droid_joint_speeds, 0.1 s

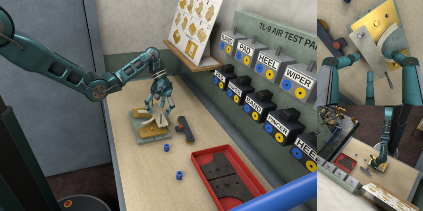R joints -43 36 73 -40 -101 -109, 485 286 99, -3 -1 -100, -77 63 2, 63, tips 0 -37 151, 41 24 153, -31 18 151. Torso joints 749. Base. Camera 519 -482 655, -5 82 -57, 100 7 1

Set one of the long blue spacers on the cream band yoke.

[0.21, -0.11, 0.65, 0.01, -0.19, -0.62, 0.46, 0.000, -0.021, 0.001, 0.000, 0.000, 0.000, -0.021, 0.011, 0.001, 0.000, 0.000, 0.000, 0.00]
